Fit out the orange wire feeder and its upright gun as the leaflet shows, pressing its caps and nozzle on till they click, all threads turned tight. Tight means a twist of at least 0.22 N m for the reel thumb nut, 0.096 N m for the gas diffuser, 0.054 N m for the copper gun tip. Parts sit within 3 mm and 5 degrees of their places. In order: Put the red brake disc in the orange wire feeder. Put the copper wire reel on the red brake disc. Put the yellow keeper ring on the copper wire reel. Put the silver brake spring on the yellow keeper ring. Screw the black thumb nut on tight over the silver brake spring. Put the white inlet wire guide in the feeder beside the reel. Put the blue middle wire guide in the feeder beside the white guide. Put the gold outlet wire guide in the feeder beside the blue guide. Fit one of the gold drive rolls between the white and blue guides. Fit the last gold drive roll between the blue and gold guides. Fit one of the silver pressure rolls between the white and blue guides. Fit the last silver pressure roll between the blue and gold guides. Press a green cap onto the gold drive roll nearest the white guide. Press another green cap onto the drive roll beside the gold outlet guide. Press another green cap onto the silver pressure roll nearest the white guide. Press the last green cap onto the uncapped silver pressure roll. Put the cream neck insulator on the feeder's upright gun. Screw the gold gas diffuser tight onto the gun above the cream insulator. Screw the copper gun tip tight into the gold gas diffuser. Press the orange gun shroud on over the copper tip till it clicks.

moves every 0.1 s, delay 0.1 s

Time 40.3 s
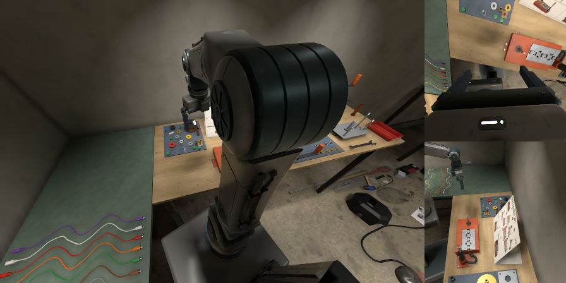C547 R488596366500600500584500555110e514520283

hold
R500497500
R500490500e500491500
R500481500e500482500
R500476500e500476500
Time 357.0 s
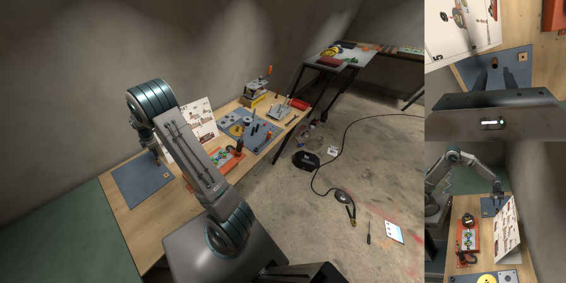C547 R417662376501600499562499421035e464548327

R498508499
R500504500
hold
hold
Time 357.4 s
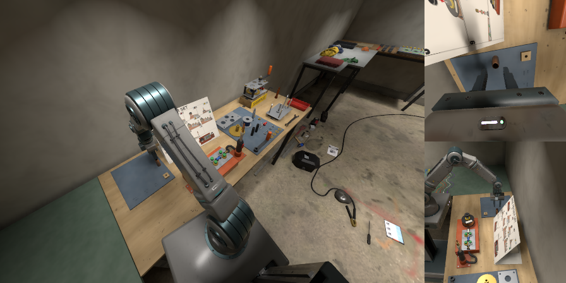C547 R415666376500600500563500422035e463550328

hold
hold
R500500500
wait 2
R500506500
R500512499
R500521499
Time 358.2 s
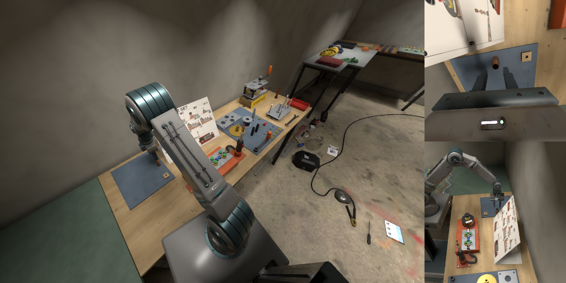C547 R415668376500600500563500422035e462551329

R500526499
R501530500
R501529500
R500524500
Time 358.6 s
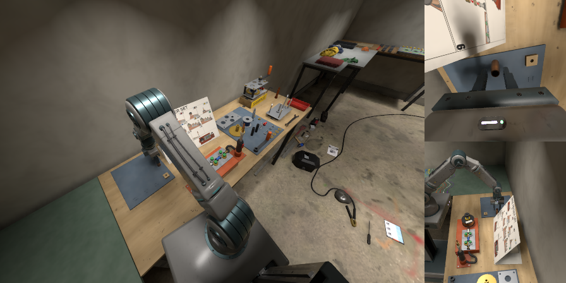C547 R416678376500600500563500422035e459556331

R500517500
R500510500
R500504500
R500501500
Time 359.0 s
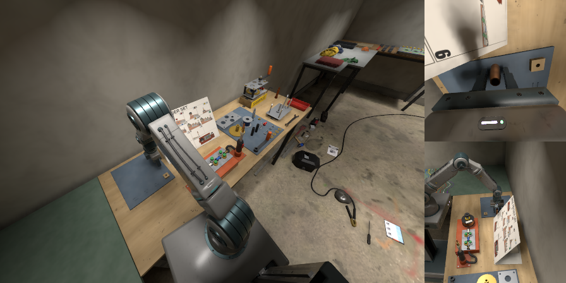C547 R415685376500600500563500422035e457560334

R500500500500500500474
hold
hold
hold
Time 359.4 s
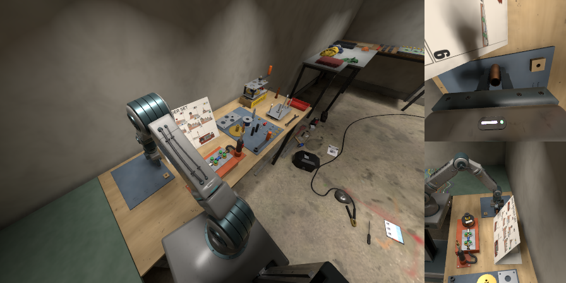C547 R415685376500600500563500422022e457560334

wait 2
R500493500
R502486500
R509476501500498500500
R518471503500495500500
R530466506500491500500
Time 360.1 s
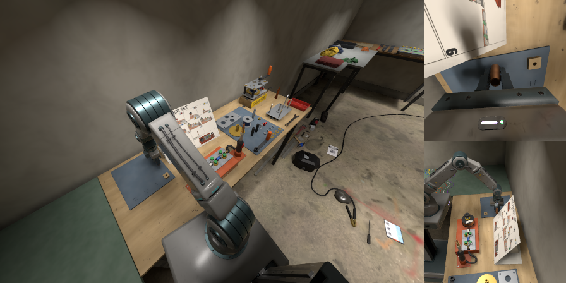C547 R417680376500600500563500423022e459557332

R539465506500487500500
R544466507500484500500
R546468508500483500500
R547470508500482499500
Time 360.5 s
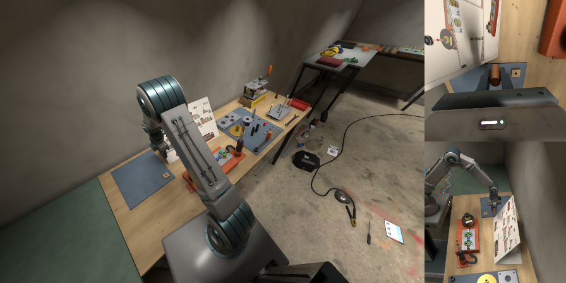C547 R431666378499600500575501434022e471546330

R548471508500481499500
R547472507499481500500
R546473508499481500500
R546474508500480500500
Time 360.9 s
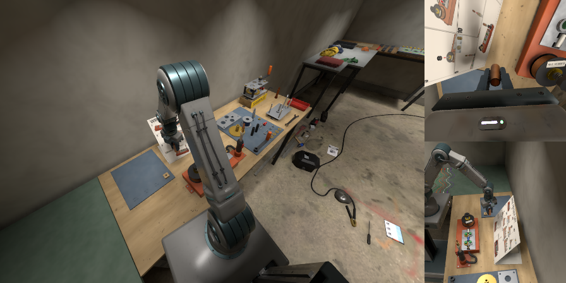C547 R449655382500600500590500456022e486537327

R545475507500480499500
R545475507500480499500
R544476507500481499500
R544477508500481500500
